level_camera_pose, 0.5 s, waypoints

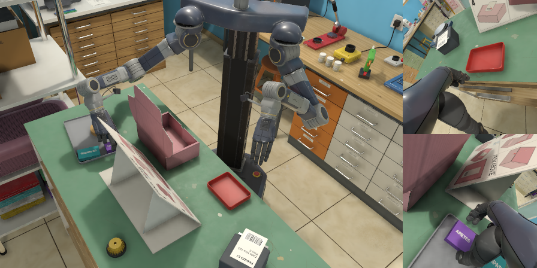R -345 1025 1085, 0 100 0, 54 0 -84, 61, tips 15 9 124, 23 85 126, 6 85 125, -10 40 66, -22 39 60. L 236 968 989, 0 100 0, 31 0 95, 96, tips 15 12 123, 21 -106 124, 4 -106 125, -13 -107 122, -28 -104 102. Base. Camera 1068, 2 67 74, 100 -3 0
R414756521500600500554500416061t500500500i500500500m500500500r500500500l500500500 L559742497500600500531500595096t500500500i500500500m500500500r500500500l500500500 B500500500

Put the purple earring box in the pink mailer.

R411760525500600500554500416062l501500500
